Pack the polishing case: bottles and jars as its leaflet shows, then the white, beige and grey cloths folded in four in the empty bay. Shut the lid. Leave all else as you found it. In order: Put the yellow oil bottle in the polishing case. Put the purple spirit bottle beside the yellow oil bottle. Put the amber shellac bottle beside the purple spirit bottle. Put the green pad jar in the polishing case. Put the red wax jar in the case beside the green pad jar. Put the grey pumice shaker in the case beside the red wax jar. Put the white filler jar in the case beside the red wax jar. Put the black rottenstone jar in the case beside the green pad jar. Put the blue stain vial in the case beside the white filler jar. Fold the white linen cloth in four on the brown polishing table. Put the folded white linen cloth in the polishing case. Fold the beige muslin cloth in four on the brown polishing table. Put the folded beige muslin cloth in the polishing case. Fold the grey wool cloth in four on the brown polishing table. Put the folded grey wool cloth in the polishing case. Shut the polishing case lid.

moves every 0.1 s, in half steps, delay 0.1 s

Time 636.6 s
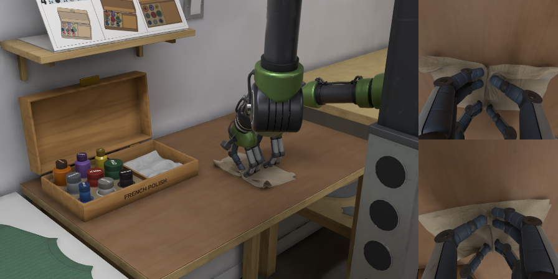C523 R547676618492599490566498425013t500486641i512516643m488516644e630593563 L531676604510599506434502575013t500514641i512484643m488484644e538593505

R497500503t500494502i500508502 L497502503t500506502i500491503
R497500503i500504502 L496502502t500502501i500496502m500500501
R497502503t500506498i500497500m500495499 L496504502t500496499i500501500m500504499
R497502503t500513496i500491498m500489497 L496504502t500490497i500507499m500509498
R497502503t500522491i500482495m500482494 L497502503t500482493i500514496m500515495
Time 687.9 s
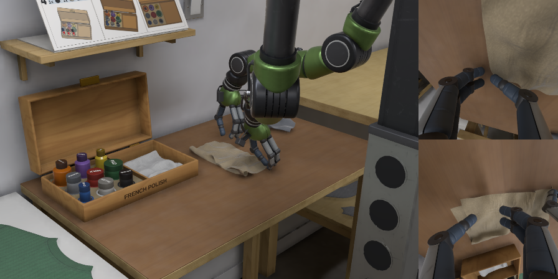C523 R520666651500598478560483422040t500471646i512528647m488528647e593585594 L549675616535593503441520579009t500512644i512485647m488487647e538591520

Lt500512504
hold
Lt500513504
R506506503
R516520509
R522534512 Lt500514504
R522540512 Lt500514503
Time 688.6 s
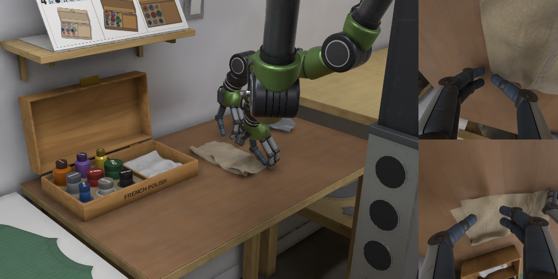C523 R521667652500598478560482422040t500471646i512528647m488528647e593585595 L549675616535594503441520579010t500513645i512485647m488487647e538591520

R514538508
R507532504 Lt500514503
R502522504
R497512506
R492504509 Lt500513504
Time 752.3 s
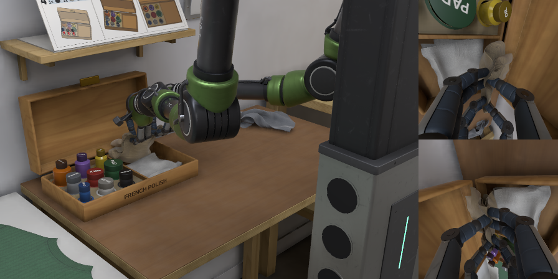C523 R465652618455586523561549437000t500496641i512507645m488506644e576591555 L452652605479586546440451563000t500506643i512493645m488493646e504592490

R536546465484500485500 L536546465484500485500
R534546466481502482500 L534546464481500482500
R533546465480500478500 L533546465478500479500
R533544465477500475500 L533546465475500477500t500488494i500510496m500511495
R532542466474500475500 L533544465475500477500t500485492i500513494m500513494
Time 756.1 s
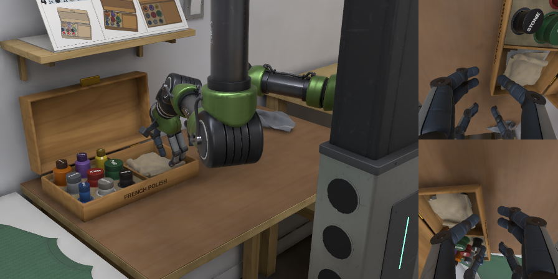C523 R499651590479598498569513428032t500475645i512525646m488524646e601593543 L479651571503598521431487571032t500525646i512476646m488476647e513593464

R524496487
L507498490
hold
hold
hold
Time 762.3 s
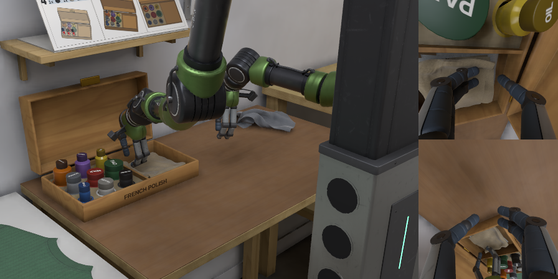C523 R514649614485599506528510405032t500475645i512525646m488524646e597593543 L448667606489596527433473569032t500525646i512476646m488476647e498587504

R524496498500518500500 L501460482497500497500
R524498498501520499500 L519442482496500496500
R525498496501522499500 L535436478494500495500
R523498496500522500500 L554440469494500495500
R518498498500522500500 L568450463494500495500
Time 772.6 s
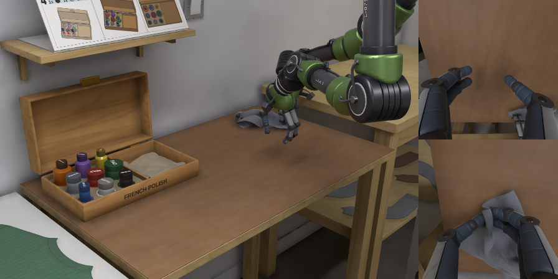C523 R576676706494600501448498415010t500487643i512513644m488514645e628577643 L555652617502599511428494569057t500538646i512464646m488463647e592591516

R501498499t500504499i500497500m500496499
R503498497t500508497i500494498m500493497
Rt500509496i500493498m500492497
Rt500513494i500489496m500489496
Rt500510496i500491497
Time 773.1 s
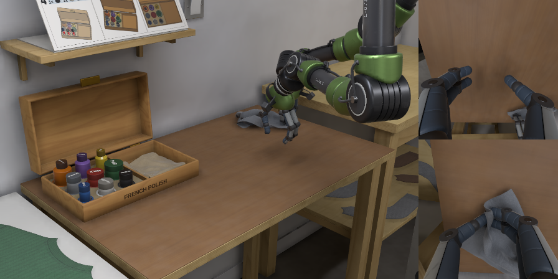C523 R577676706494600501448498415000t500493641i512510644m488509644e628577642 L555652617502599511428494569057t500538646i512464646m488463647e592591516

Rt500507497i500493498m500493498
Rt500514493i500488495m500488495
Rt500515492i500487494m500487494
Rt500518490i500485493m500484493
Rt500518489i500484492m500484492
hold
Rt500519489m500484492
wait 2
R503478491503502503500i500483492
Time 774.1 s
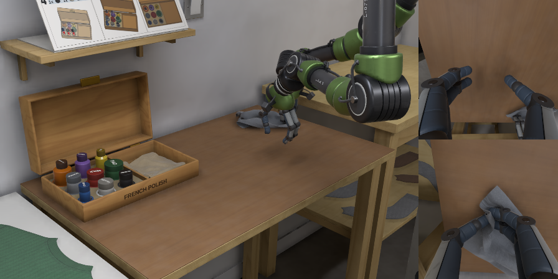C523 R577676706494600501448498415000t500495641i512508644m488507644e628577642 L555652617502599511428494569057t500538646i512464646m488463647e592591516

R505454483504504504500
R508430472507504507500
R512414464512504508500
R513404457513504510500
R516398454513504510500
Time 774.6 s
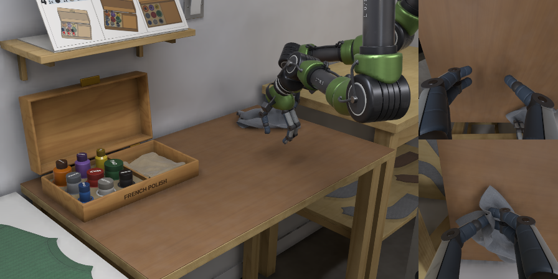C523 R577667703491599505446499416000t500495641i512508644m488507644e637584634 L555652617502599511428494569057t500538646i512464646m488463647e592591516

R519400449512504511500
R520402444512504514500
R523406439512504517500
R525408433513506518500
R527410431513506518500
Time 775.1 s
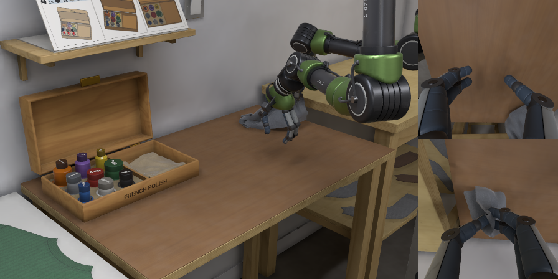C523 R581646692483597515443502418000t500495641i512508644m488507644e652591621 L555652617502599511428494569057t500538646i512464646m488463647e592591516

R527412429513506518500
R527414431512504520500
R525416430512504520500
R528418427512504520500
R532424423513504518500
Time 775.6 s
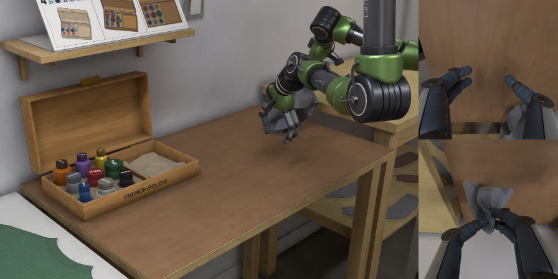C523 R585628678470592525440502420000t500495641i512508644m488507644e666593610 L555652617502599511428494569057t500538646i512464646m488463647e592591516

R539436416513504518500
R545448410513504518500
R547460404512504517500
R547466404510502518500
R546470411509502517500
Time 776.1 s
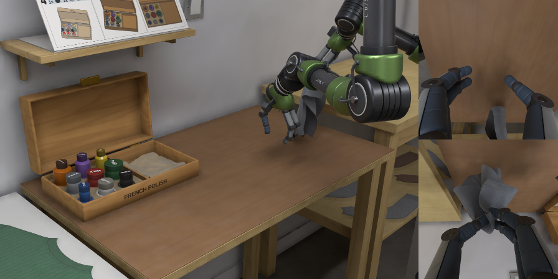C523 R593614661460585534437502422000t500495641i512508644m488507644e684592605 L555652617502599511428494569057t500538646i512464646m488463647e592591516

R543474420510502515500
R535480431507502513500
R528484444507500510500
R518490464
hold
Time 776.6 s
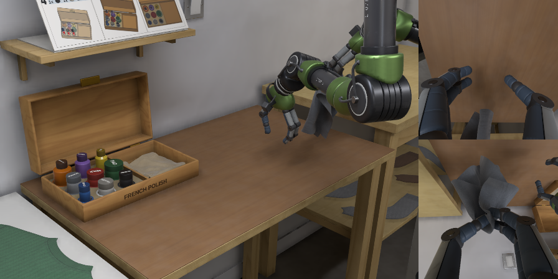C523 R601609645452577541436500423000t500495641i512508644m488507644e700588609 L555652617502599511428494569057t500538646i512464646m488463647e592591516

hold
hold
hold
hold
hold
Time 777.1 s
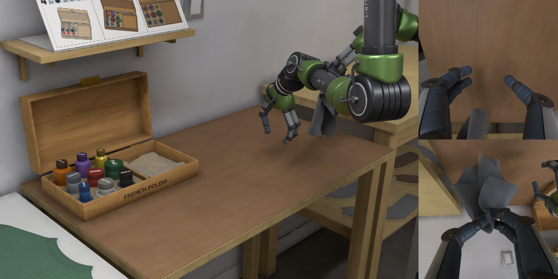C523 R602609643451577541436500423000t500495641i512508644m488507644e702587611 L555652617502599511428494569057t500538646i512464646m488463647e592591516

R500500497
hold
hold
hold
hold
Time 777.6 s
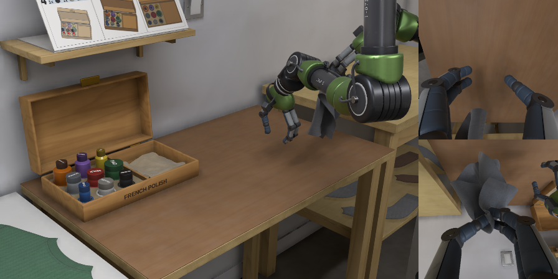C523 R602609642451577541436500423000t500495641i512508644m488507644e701588611 L555652617502599511428494569057t500538646i512464646m488463647e592591516

hold
hold
hold
hold
hold
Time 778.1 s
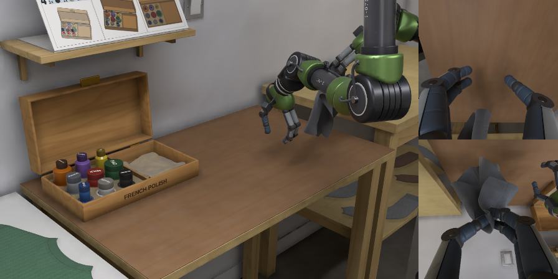C523 R602609642451577541436500423000t500495641i512508644m488507644e701588611 L555652617502599511428494569057t500538646i512464646m488463647e592591516

hold
hold
hold
hold
hold
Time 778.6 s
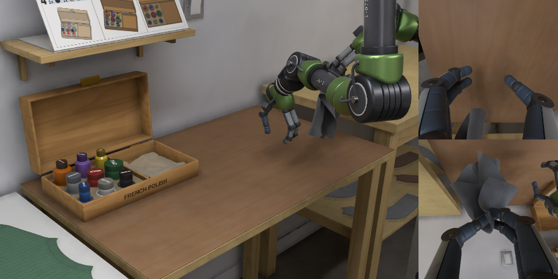C523 R602609642451577541436500423000t500495641i512508644m488507644e701588611 L555652617502599511428494569057t500538646i512464646m488463647e592591516

hold
hold
hold
R490512507499502499500
R481528515496504496500
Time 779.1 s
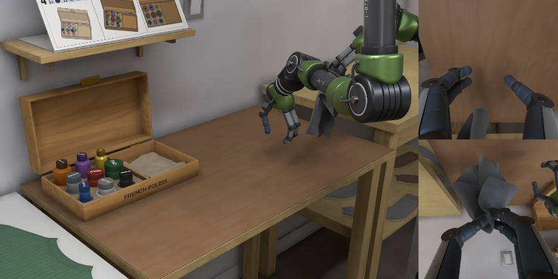C523 R602609642451577541436500423000t500495641i512508644m488507644e701588611 L555652617502599511428494569057t500538646i512464646m488463647e592591516

R470546526493506493500
R463556531491506489500
R457562536490504488500
R456562538490504488500
R454562539490504488500
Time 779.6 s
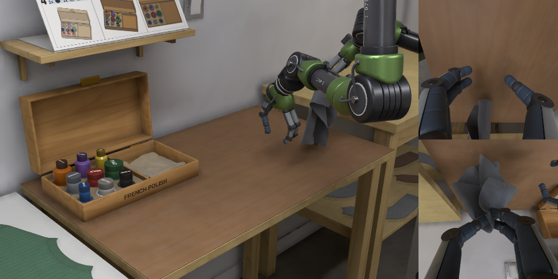C523 R596618648456581539434500425000t500495641i512508644m488507644e693590607 L555652617502599511428494569057t500538646i512464646m488463647e592591516

R454560539490502488500
R453560541490502488500
R453560541490502488500
R453560541491502489500
R453560541490502490500
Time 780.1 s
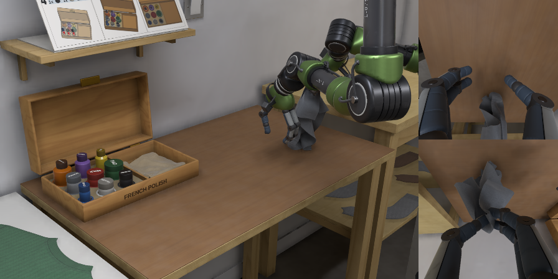C523 R586631656465588533432501427000t500495641i512508644m488507644e677593607 L555652617502599511428494569057t500538646i512464646m488463647e592591516

R453560541491502492500
R456560541491502492500
R456560541493502493500
R456560541493502493500
R454558542493502493500
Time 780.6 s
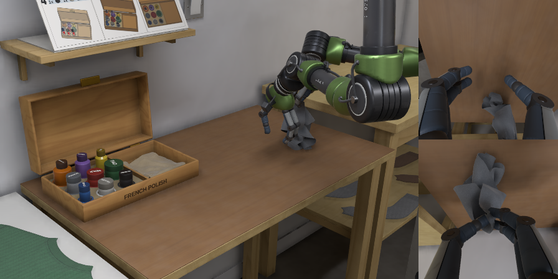C523 R576645665472592527431500427000t500495641i512508644m488507644e662593611 L555652617502599511428494569057t500538646i512464646m488463647e592591516

R454558542493502493500m500483492
R453558544493502493500
R453556544
R453556544496500496500
R454556542496500496500
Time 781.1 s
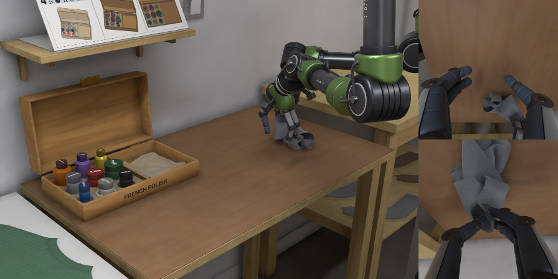C523 R566658674477594523430500428000t500495641i512508644m488506644e646590618 L555652617502599511428494569057t500538646i512464646m488463647e592591516

R456554544496502496500
R459548541496502496500
R464542535
R472534526
R485520516499500499500
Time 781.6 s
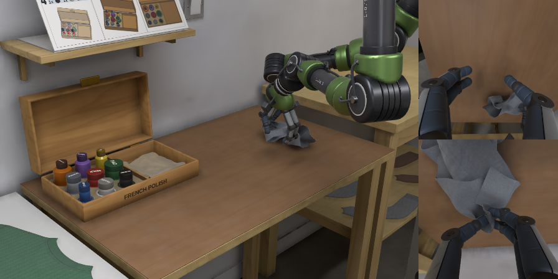C523 R556669683480596520430500429000t500495641i512508644m488506644e628582627 L555652617502599511428494569057t500538646i512464646m488463647e592591516

R493508507
hold
hold
hold
hold
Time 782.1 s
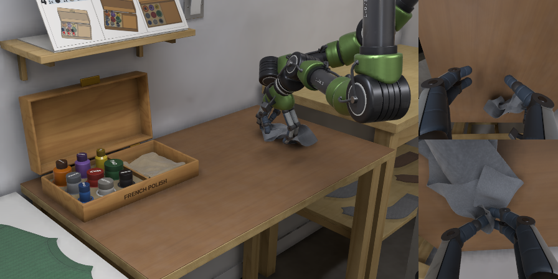C523 R554672685481596520430500429000t500495641i512508644m488506644e622578630 L555652617502599511428494569057t500538646i512464646m488463647e592591516

hold
hold
R503498500
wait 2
R503498500t500517491i500485493m500485493
R501496501t500505498i500494498m500495498
Rt500492503i500505502m500506502
R500496500t500487504i500509502m500510502
R500496500t500482504i500514502m500515502
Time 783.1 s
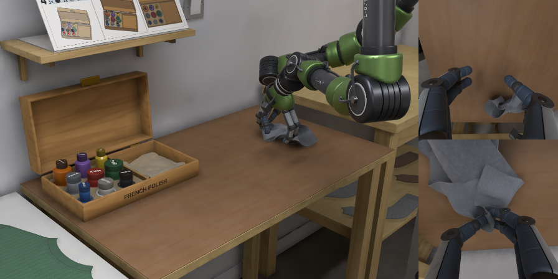C523 R554671686481596520430500429000t500492642i512509645m488509645e623578630 L555652617502599511428494569057t500538646i512464646m488463647e592591516

R500496500t500491502i500507501m500508501
R500496500t500490501i500509501m500509501
R501496501t500496500i500504500m500504500
R501496501t500494500i500506500m500506500
R501492501t500497500
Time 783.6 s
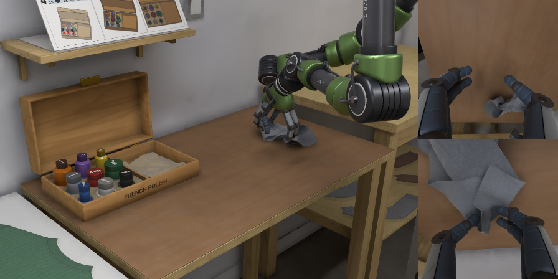C523 R554671686481596520430500429030t500476646i512522647m488523647e622578630 L555652617502599511428494569057t500538646i512464646m488463647e592591516

R503478500t500496500i500505500m500505500
R508460500t500497500i500504500m500504500
R518442501t500496500i500505500m500504500
R528434505500496500500t500496500m500503500
R544440509500484497500
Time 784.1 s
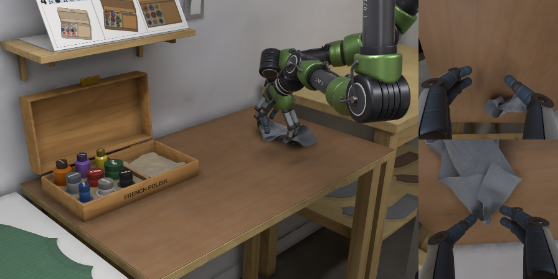C523 R555664686481596520430500429042t500470646i512529647m488529647e626581629 L555652617502599511428494569057t500538646i512464646m488463647e592591516

R558452514500474494500t500498500i500502500m500502500
R570462517498466493500
R574470518498462490500t500499500m500502500
R577474521498462490500i500501500
R577474521500462492500t500499500i500501500
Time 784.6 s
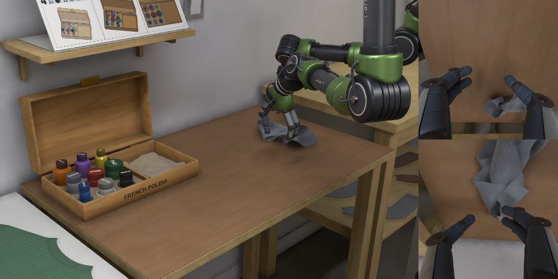C523 R568655689481597514446502416047t500468646i512531647m488531647e641588624 L555652617502599511428494569057t500538646i512464646m488463647e592591516

R574476518500462492500t500499500i500501500m500501500
R570476517500464492500t500499500i500501500m500501500
R561480514501470493500t500499500i500501500
R550482512500476494500
R531490508500484497500
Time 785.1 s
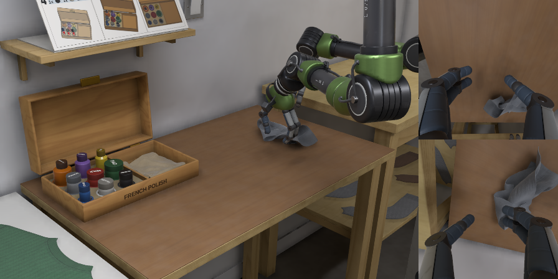C523 R582651693484598510469504405049t500467646i512532646m488532647e654591620 L555652617502599511428494569057t500538646i512464646m488463647e592591516

R516494504
hold
hold
hold
R509502481503508503500
R517506461504516507500t500501500i500499500m500499500
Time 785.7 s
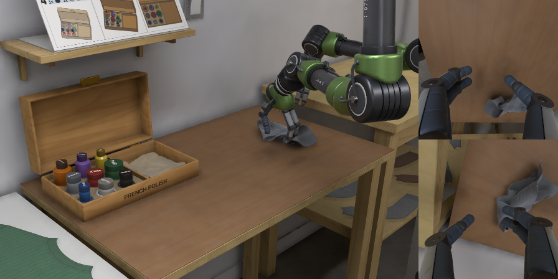C523 R585650694485598508474504404049t500466646i512533646m488533647e657592619 L555652617502599511428494569057t500538646i512464646m488463647e592591516

R527512440506526511500
R531514427506532514500
R532516420505536515500t500504499i500497499m500497499
R532516417506538517500t500501500i500499500m500499500
R533518416506538517500t500504500i500497500m500497500
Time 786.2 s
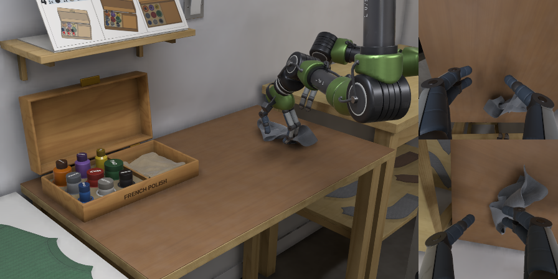C523 R589652683479597515457505410047t500468645i512531646m488531647e666593611 L555652617502599511428494569057t500538646i512464646m488463647e592591516

R533520416506536517500t500499500i500501500m500501500
R526528420505534515500t500504500i500498500m500497500
R518540426505532515500t500500501i500501500m500499500
R503556442503526514500t500504500i500497500m500497500
R492568462502520510500t500499500i500498500m500499500
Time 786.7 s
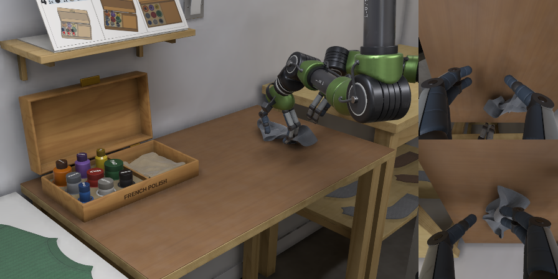C523 R595657666473593526435502424041t500471646i512530646m488529646e677593606 L555652617502599511428494569057t500538646i512464646m488463647e592591516

R484570482t500500499
R484564496500506503500t500499500
R487552505
R493538507
R497522506
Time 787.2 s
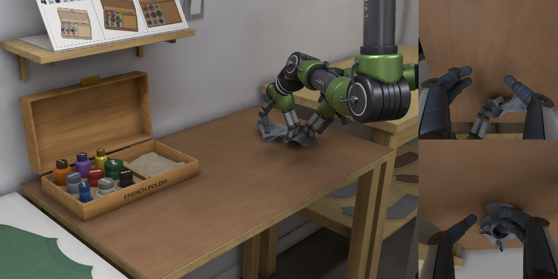C523 R592671662472591530428500431040t500471645i512528646m488528646e673593607 L555652617502599511428494569057t500538646i512464646m488463647e592591516

R499510501
hold
Rt500503500i500498500m500498500
Rt500505499i500497500m500496500
Rt500502500m500498500
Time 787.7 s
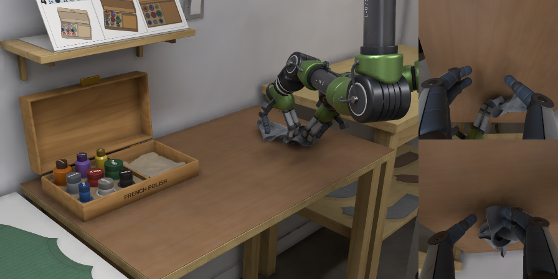C523 R592674663472591529428500431039t500471646i512528646m488528646e671593608 L555652617502599511428494569057t500538646i512464646m488463647e592591516

Rt500506498i500496499m500496499
Rt500502500i500497500m500498500
Rt500504500m500497500
Rt500499501m500499501
Rt500504499i500497499m500496499
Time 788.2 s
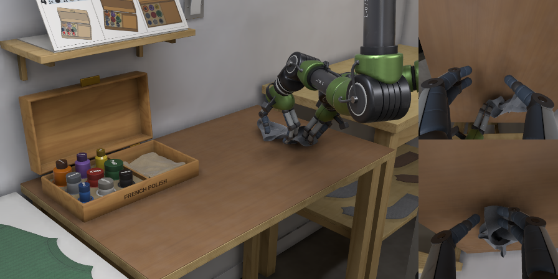C523 R592674663472591529428500431028t500478645i512523646m488523646e671593608 L555652617502599511428494569057t500538646i512464646m488463647e592591516

Rt500501500i500498500m500498500
Rt500503499i500498500m500497499
Rt500499501i500499501m500500501
Rt500504500i500498500m500497500
Rt500501501i500498501m500498501
Rt500504499i500496499m500496499
Rt500511496i500490497m500490497
Rt500501500i500499500m500499500
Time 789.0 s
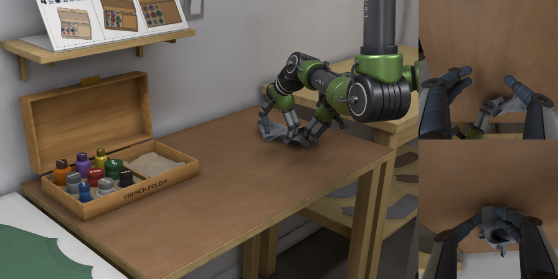C523 R592674663472591529428500431020t500481645i512519646m488518647e672593608 L555652617502599511428494569057t500538646i512464646m488463647e592591516

Rt500501500i500499500m500498500
Rt500501500i500499500m500499500
Rt500504499m500497499
Rt500508497i500494498m500494498
Rt500511496i500491497m500491497
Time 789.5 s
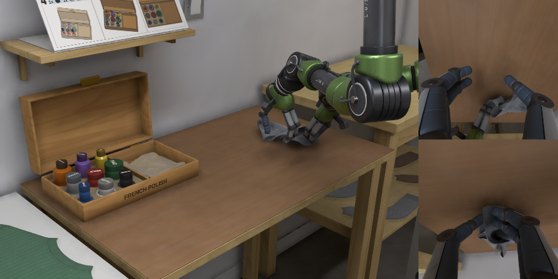C523 R592674663472591529428500431009t500487643i512514645m488513645e672593608 L555652617502599511428494569057t500538646i512464646m488463647e592591516

Rt500516492i500486495m500486495
Rt500516491i500485494m500485494
Rt500517491i500486494m500485493
Rt500517491i500486494m500484493
Rt500518490m500483492
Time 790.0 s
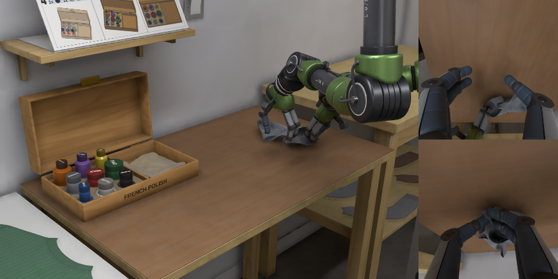C523 R592674663472591529428500431000t500495641i512506643m488508644e672593608 L555652617502599511428494569057t500538646i512464646m488463647e592591516

Ri500486493
Rt500519489i500486493m500482491
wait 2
R500478500500492497500
R497456500501484493500i500485493
R493430502503476489500
R492414503504472487500
